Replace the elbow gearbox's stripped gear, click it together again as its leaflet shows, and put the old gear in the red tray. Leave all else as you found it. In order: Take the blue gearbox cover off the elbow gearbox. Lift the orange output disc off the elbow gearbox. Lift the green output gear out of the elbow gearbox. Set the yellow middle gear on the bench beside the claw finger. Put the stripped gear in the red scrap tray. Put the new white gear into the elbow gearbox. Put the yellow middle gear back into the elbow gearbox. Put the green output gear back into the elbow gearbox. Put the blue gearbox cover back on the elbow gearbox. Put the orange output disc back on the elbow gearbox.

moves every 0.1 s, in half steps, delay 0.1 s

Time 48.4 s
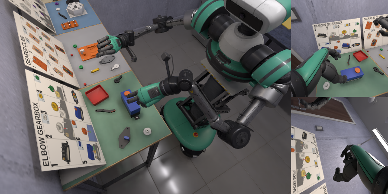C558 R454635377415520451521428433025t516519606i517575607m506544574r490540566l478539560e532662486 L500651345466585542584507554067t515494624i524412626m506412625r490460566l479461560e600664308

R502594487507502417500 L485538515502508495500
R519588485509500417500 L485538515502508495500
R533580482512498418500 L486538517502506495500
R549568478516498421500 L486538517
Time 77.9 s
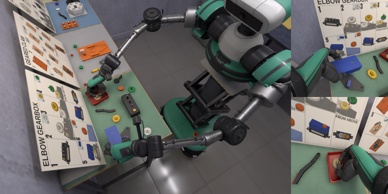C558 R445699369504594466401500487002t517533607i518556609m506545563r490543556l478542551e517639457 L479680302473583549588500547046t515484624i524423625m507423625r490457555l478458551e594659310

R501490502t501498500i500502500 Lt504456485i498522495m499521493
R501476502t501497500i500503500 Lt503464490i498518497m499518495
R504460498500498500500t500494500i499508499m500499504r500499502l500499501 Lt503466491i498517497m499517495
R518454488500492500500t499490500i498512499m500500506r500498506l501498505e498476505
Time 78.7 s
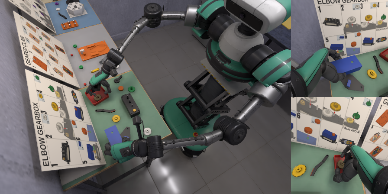C558 R454687363508594466403500476029t515516608i516576608m506544571r490540562l478540555e517634459 L479680302473583549588500547047t515484624i523423625m506423625r490457555l478458551e594659310

R580492442499470498500t501500499i500501500m500500502l501499502e499500489
R580492442499468498500r500500502l500500501e499498485
R580496442499468498500r500501501
R582498441499468498500r500501501l500501501
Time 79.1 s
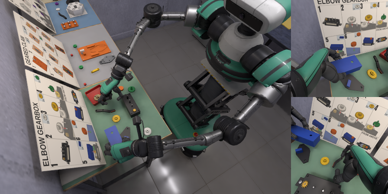C558 R472685350516594469411500454030t516516607i516578607m506544574r490539565l479538558e516633457 L479680302473583549588500547046t515484624i523422625m506423625r490457555l478458551e594659310

R582500441499468498500r500501501
R580502442500470500500l500501501
R580504442500470500500e502502462
R580508442499468498500e503502460 Lt503457485i499523495m500522493
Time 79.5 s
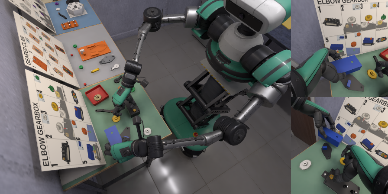C558 R490685338523593473424500435030t516516607i516578607m506544574r490540566l479539559e516635451 L479680302473583549588500547046t515484624i523422625m506423625r490457555l478458551e594659310

R580514442499470498500e505508459 Lt502464489i499518496m500518494
R578526443499470498500e507518455 Lt502466491m500517495
R571530447497472499500 Li499517497
R552540462498480501500
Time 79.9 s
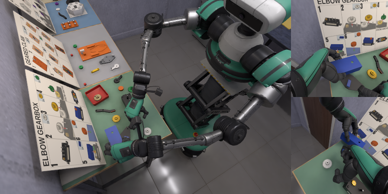C558 R507689326530593479441500419030t516516607i516578607m506544574r490540566l478539559e517636442 L479680302473583549588500547047t515484624i523423625m507423625r490457555l478458551e594659310

R533544477500488500500 Lt503461488i498519496m499519494
R516528491 Lt504457485i498521495m499521493
R504508498 Lt505453482i498524494m499523492
hold
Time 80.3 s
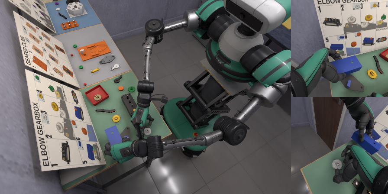C558 R514696322532593481448500415030t516516607i516578607m506544574r490540566l478539559e519641436 L479680302473583549588500547047t514484624i523423625m507423625r490457555l478458551e594659310

hold
R503514501
R503526501
R503524501 Lt505460487i498520495m499520493
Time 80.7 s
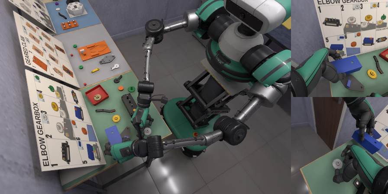C558 R514699322532593481448500415030t516516607i516578607m506544574r490540566l478539559e519642436 L479680302473583549588500547046t514484624i524423625m507423625r490457555l478458551e594659310

R501514502 Lt504466491i498517497m499517495
R501508502
hold
hold
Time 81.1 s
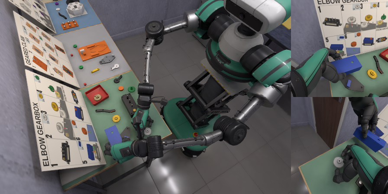C558 R514702322532593481447500415030t516516607i516578607m506544574r490540566l478539559e520644436 L479680302473583549588500547047t515484624i523423625m507423625r490457555l478458551e594659310

Lt504461488i498519496m499519494
Rt500502499i500497500 Lt505455484i498523495m499522493
Rt500504499i500495500 Lt505453482i498524494m499523492
Rt500504499
Rt501505500i501495500
Ri501495500
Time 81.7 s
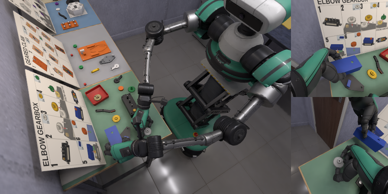C558 R514702322532593481447500415024t516519606i516573607m506544574r490540566l478539559e520644436 L479680302473583549588500547046t515484624i523423625m506423625r490457555l478458551e594659310

Ri501495500
Rt500502500i500495500 Lt505456485i498522495m500522493
Rt499500499i500498499 Lt504464489i499518496m500518494
Rt500504498i501495498m500500498r500500497l501500498 Lt503466491i499517497m500517495
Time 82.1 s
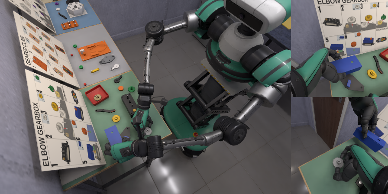C558 R514701322531593481447500415020t517521607i517569608m506544574r490540566l478539559e520644436 L479680302473583549588500547047t515484624i523423625m507423625r490457555l478458551e594659310

Rt500508497i501492496m500500497
Rm500500497r500500497l501500497
Rt500510497i502489496m500500497r500500497
Rm500500497r500500497l500500498 Lt504461488i498519496m499519494
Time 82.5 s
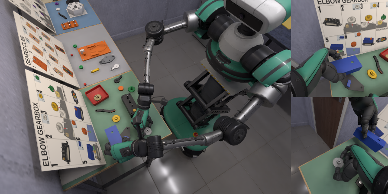C558 R514702322531593481447500415020t517522607i517569608m506544571r490540563l479539557e520644436 L479680302473583549588500547047t515485624i524423625m507423625r490457555l478458551e594659310

Rm500500497r500500497l500500498 Lt504457485i498522495m498521493
Rm500500497r500500497l500501498 Lt505453482i498524494m498523492
hold
Rm500500497r500501497l500501498
R502496499
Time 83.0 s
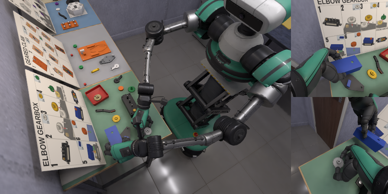C558 R514701322532593481447500415020t517522607i517569608m506544567r490540559l479540554e520644436 L479680302473583549588500547046t515484624i524423625m506423625r490457555l478458551e594659310

R502490499
R499472503m500501498r499501499l500501499 Lt504460487i498520495m500520493
R494450510e493472513 Lt503466491i498517497m500517495
R484438525e489466526
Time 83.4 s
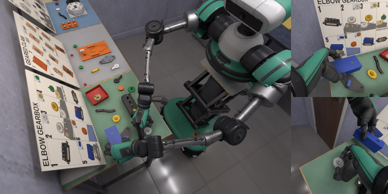C558 R514699322531593481447500415020t517522607i517569608m506544564r490541557l478541552e519643436 L479680302473583549588500547047t515484624i524423625m506423625r490457555l478458551e594659310

R469440547r500501499l500500499e487472546
R458456564e489484559
R449474573e493492566 Lt504461488i498519496m499519494
R446488577499502498500e496498568 Lt504457485i498522495m499521493
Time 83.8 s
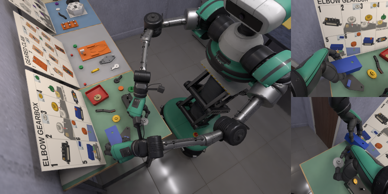C558 R508687331531593481447500415020t517522607i517569608m506545563r490542556l478542551e517637445 L479680302473583549588500547047t515485624i523423626m507423625r490457555l478458551e594659310

R447498579 Lt505453482i498524494m499523492
R453500572
R461502558t500507497i501492497r500501500
R475504537t500504498i501494498
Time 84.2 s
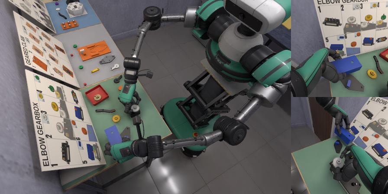C558 R496686347531593479446499416020t517522607i517569608m506545563r490543556l478541551e517637459 L479680302473583549588500547046t515484624i523423625m507423625r490457555l478458551e594659310

R490502515
Lt504457485i498523495m499522493
Rl501500501 Lt503464489i499518496m499518494
Lt503466491m500517495
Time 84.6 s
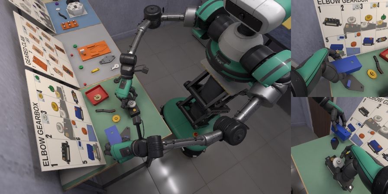C558 R493687352531593480447500416020t517522607i517569608m506545563r490543556l478541551e517638463 L479680302473583549588500547046t515484624i523423625m506423625r490457555l478458551e594659310

R501500502 Li499517497
R503502501
R503506501
R502510499 Lt503461488i498519496m499519494
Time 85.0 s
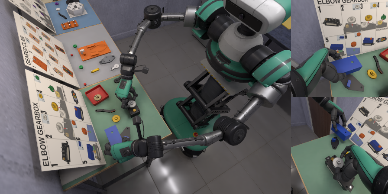C558 R493687352531593480446500416020t517522607i517569608m506545563r490543556l479541551e517638463 L479680302473583549588500547047t515485624i523423625m507423625r490457555l478458551e594659310

R500512500 Lt504455484i498523495m499522493
R500512500 Lt505453482i498524494m499523492
R501510502
R503510501 Lm498523492
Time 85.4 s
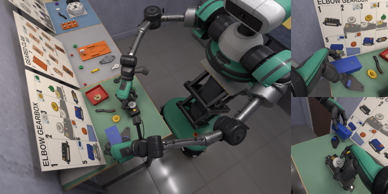C558 R493689352531593480446500416020t517522607i517569608m506545563r490543556l479541551e517639462 L479680302473583549588500547046t515484624i524423625m507423625r490457555l478458551e594659310

R500510500
R500510500 Lt505456484i498523494m498522492
R500510500 Lt504463489i498518496m499518494
Lt503466491i499517497m500517495
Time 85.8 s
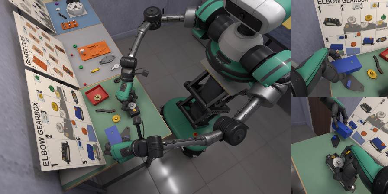C558 R493692352531593480446500416020t517522607i517570608m506545563r490543556l479541551e517640462 L479680302473583549588500547046t515484624i523423625m506423625r490457555l478458551e594659310

R500502500
Lt503462489i499519496m500518495
Rm500500501r500499500 Lt503464489i498518496
Lt504458486i498521495m499520493
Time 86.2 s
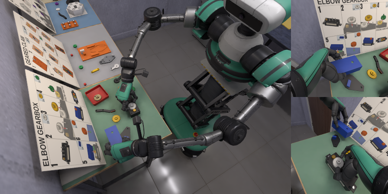C558 R493692352531593480446500416020t517522607i517569608m506545563r490543556l479541551e517641462 L479680302473583549588500547047t515485624i524423625m507423625r490457555l478458551e594659310

Rt500502499i500497499m500501500r499500500 Lt505454483i498524494m499523492
R501500502t500499500i500501500m500500499r500501500 Lt505453482
R501498502
Rt500498500i500502500
R502490499t500497500i500503500m500500501
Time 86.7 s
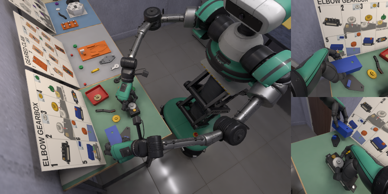C558 R493693352531593480446500416021t517521607i517570608m506545563r490543557l479541552e517641462 L479680302473583549588500547046t515484624i524423625m507423625r490457555l478458551e594659310

R502480499t499494501i499508500m500499505r500498503l500498502 Lt504458486i498521495m498521493
R491472491500504500500t499496500m500498507r500499503l501497503e498482492 Lt503465490i498517496m499517495
R474466482500510500500m500499508r500498506l500499505 Lt503466490
R455472468500518500500m500500506r500500504l500500504
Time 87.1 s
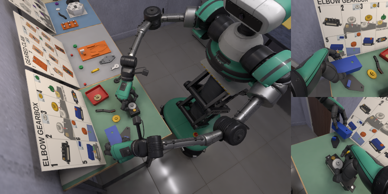C558 R493689351531593480446500416029t517516608i516577608m506544567r490542559l479539553e517639462 L479680302473583549588500547047t515484624i524423625m507423625r490457555l478458551e594659310

R437486455500524500500r499500503l500500503 Lt503464490m499517495
R432510451500524500500m500500502r500500502 Lt504460488i498520496m499520494
R439532456498522501500i500499500l500500502 Lt504456485i498523495m499522493
R457550471498518501500r500500502e505516451 Lt505453482i498524494m499523492
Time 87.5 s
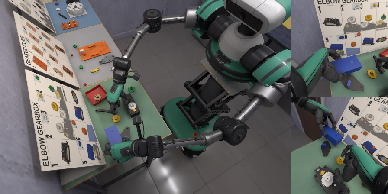C558 R480687342529593475434501425030t516516607i516578608m506543573r490542563l478539558e517638450 L479680302473583549588500547047t515484624i523423625m507423625r490457555l478458551e594659310

R476554486r500499501
R493538495499504503500r500499501
R499518498r500499501
hold
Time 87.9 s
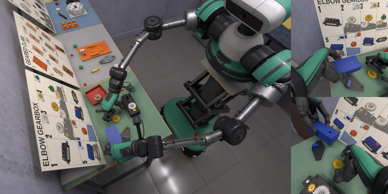C558 R474697338527592473428500431030t516516607i516578608m506543574r490541565l478539559e518642443 L479680302473583549588500547046t515484624i524423625m507423625r490457555l478458551e594659310

Lt504454483
Lt503462488i498519496m499519494
R501508502 Lt503466491i498517497m499517495
R498520501
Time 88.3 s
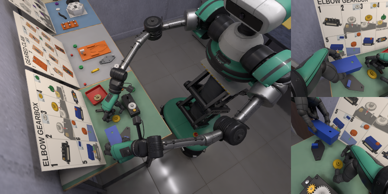C558 R474697338526593472428500431030t516516607i516578608m506543574r490540566l478539559e518642443 L479680302473583549588500547047t515484624i523423625m507423625r490457555l478458551e594659310

R498524501
R500518500 Lt503462488i499519496m499518494
R500510500 Lt504457485i499521495m499520493
Lt505454483i498523494m499523492
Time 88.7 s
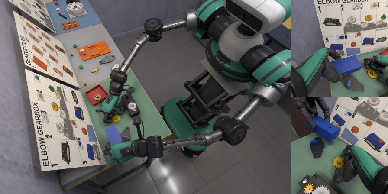C558 R474702338526593472428500431030t516516607i516578608m506543574r490540566l478539559e519644442 L479680302473583549588500547047t515484624i524423625m507423625r490457555l478458551e594659310

Lt505453482i498524494
hold
Rt500501499
Rt500505499i500496499
Lt504458485i498521495m498521493
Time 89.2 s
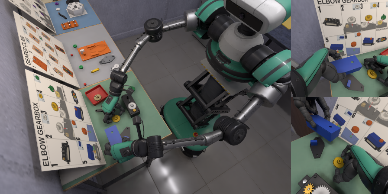C558 R474702338526593472428500431029t516517607i516577608m506543574r490540566l478539559e519644442 L479680302473583549588500547046t515484624i524423625m507423625r490457555l478458551e594659310

Rt500505500i500495500 Lt503465490i498517497m499517495
Ri501495500 Lt503466491
Ri501495500
Rt501501500i501495500 Lm499517495
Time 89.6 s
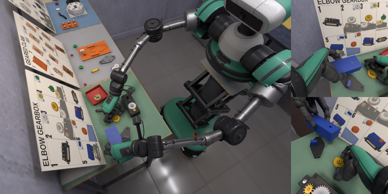C558 R474702338526593472428500431020t516522606i517571608m506543574r490540566l478539559e519644442 L479680302473583549588500547047t515484624i524423625m507423625r490457555l478458551e594659310

Rt500498500i500499500l501500500 Lt504462488i498519496m499518494
Rt500503499i500497499m500500499r500500498l501500499 Lt504457486i498521495m499520493
Rt500507498i501494497m500500497r500500497l501500497 Lt505453483i498523494m499523492
Rt500508498i501492497 Lt505453482i498524494
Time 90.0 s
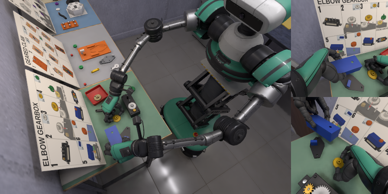C558 R474702338526593472428500431020t517521607i517569608m506543573r490540565l479539559e519644442 L479680302473583549588500547047t515484624i523423625m507423625r490457555l478458551e594659310

Rt501509497i502489496m500500497r500500497l501500497
Rt501510497m500500497r500500497
Rt500510497m500500497l500500498
Rm500500497r500500497l500500498
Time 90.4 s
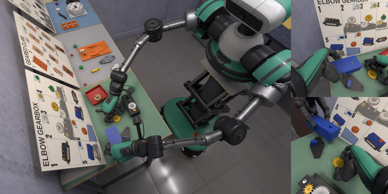C558 R474702338526593472428500431020t517522607i517569608m506543569r490540561l479539555e519644442 L479680302473583549588500547046t515484624i524423625m507423625r490457555l478458551e594659310

Lt504458485i498521495m498521493
R502496499m500500497r500501497l500501498 Lt503465490i499517497m499517495
R502488499 Lt503466491
R501464502
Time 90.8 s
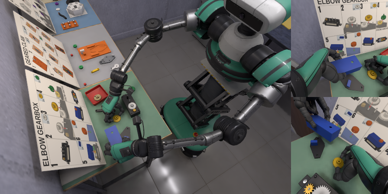C558 R474702338526593473428500431020t517522607i517569608m506543566r490540558l479540553e519644442 L479680302473583549588500547047t515484624i524423625m507423625r490457555l478458551e594659310

R503438505t500510496m500501498r499501499l500501499
R518428520500494500500e490464533 Lt503464490
R533432539500486500500e490468553 Lt504459487i498520496m499519494
R548454558501478497500m500501499r500501499l500501499e495482574 Lt505455484i498522495m499522493
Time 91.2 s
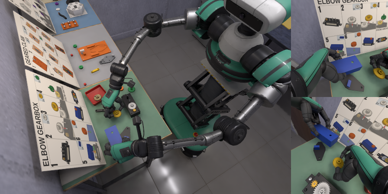C558 R476689341526593473430499429020t517522607i517569608m506544563r490541557l478541552e517639446 L479680302473583549588500547047t515485624i524423626m507423625r490457555l478458551e594659310

R558480573501474497500e500496584 Lt505453482i497524494m498523492
R555496568501474497500
R546500555499478498500
R530506534501486497500 Lm500523492
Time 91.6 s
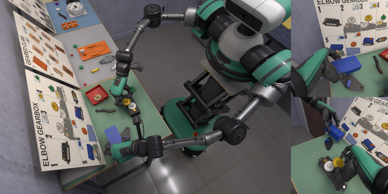C558 R487684355530593478443499418021t517522607i517569608m506545563r490542556l478542551e517637463 L479680302473583549588500547046t515484624i523423625m505423625r490457555l478458551e594659310

R512502514
Rt500509496r500501499
Rt499506497i501492497 Lt504458486i499522495m499521493
Rt499504498i501494498r500501500 Lt503466490i499517496m499517495
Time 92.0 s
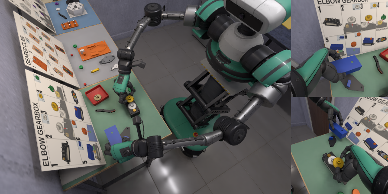C558 R490685358532593480446500416021t517522607i517569608m506545563r490543556l478542551e518638467 L479680302473583549588500547046t515484624i523423625m507423625r490457555l478458551e594659310

R501502502
R500506500m500500501
R500508500l501499501 Lt503462488i499519496m500518494
R502510499 Lt503458486i499521495m500521493
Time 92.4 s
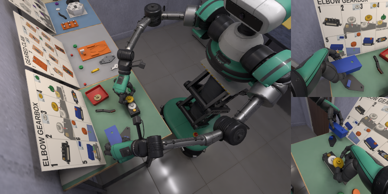C558 R490686358532592480446500416021t517522607i517570608m506545563r490543556l478542551e518638467 L479680302473583549588500547047t516484624i523422625m506423625r490457555l478458551e594659310

R500510500 Lt504454483i499524494m499523492
R500510500 Li498524494
R500510500
R501510502
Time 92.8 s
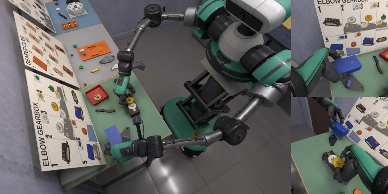C558 R490688358532592480446500416021t517522607i517570608m506545564r490543556l479541551e518639467 L479680302473583549588500547046t515484624i523423625m506423625r490457555l478458551e594659310

R501510502
R500512500
R500508500
hold
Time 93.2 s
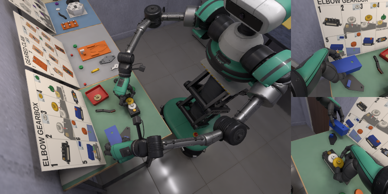C558 R490691358532592480446500416021t517522607i517569608m506545564r490543556l479541551e518640467 L479680302473583549588500547046t515484624i523423625m506423625r490457555l478458551e594659310

Rt500505498i501493498
Rt500506497i501492497m500500499
Rl500501500
Rt500503499i501496499l500501500
Rt499500500i501500500m500500501l500499500
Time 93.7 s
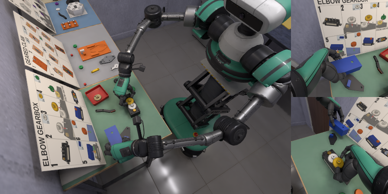C558 R490691358532592480446500416021t517522607i517570608m506545563r490543556l478541551e518640467 L479680302473583549588500547046t515484624i523423625m506423625r490457555l478458551e594659310

R500500500t500499500i500501500m500500501l500499500
R502498499t499498500i499502500
R502490499t499497500i499503500
R501482502t499495500i499506500m500499502r500499502l501500502
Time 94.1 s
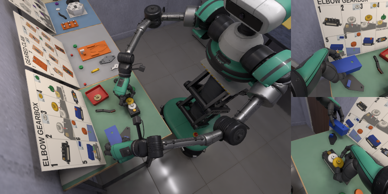C558 R490691358532592480446500416022t517521607i517571608m506545564r490543556l478541551e518640467 L479680302473583549588500547046t515484624i523423625m506423625r490457555l478458551e594659310

R502476512501504502500i499507500m500499505r500498503l500500503
R503474526503512505500m500498507r500497504l500499503
R504480541506520506500m500499507r500499506l501498505e508472544
R506488556507526508500m500500505r500499505l501499504 Lt503454483m500523492
